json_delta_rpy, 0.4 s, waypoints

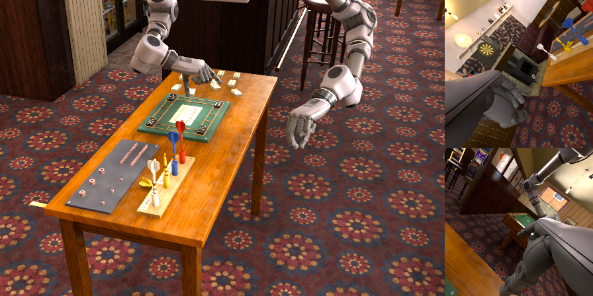R 80 -18 236, -5 39 -92, -13 91 39, 71, tips 15 -12 123, 26 104 125, 5 44 74, -11 40 67, -27 38 60. L 350 301 213, 43 -6 -90, -55 78 -31, 12, tips 15 -33 124, 22 -61 125, 5 -60 125, -11 -40 66, -27 -38 59. Base. Camera 1589 247 940, -85 -11 -52, -14 99 2

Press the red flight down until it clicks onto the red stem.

{"right": {"position": {"x": 21.5, "y": -8.7, "z": -8.8}, "rotation": {"roll": 1.3, "pitch": -10.2, "yaw": -1.5}, "grip": 0.55, "thumb": {"thumb_x": 0.1, "thumb_y": 15.0, "thumb_z": 0.7}, "index": {"index_x": -1.3, "index_y": -10.0, "index_z": 0.2}, "middle": {"middle_x": 0.0, "middle_y": 0.0, "middle_z": -0.1}, "ring": {"ring_x": 0.1, "ring_y": -0.3, "ring_z": 0.2}, "little": {"little_x": 0.1, "little_y": 0.0, "little_z": -0.1}}, "left": {"thumb": {"thumb_x": 0.1, "thumb_y": 0.2, "thumb_z": 0.0}, "index": {"index_x": -0.4, "index_y": 0.8, "index_z": 0.0}, "ring": {"ring_x": -0.2, "ring_y": 0.0, "ring_z": 0.1}, "little": {"little_x": -0.4, "little_y": -0.4, "little_z": 0.3}}, "base": {"forward": -0.1, "left": 0.0, "turn_left": 0.0}}
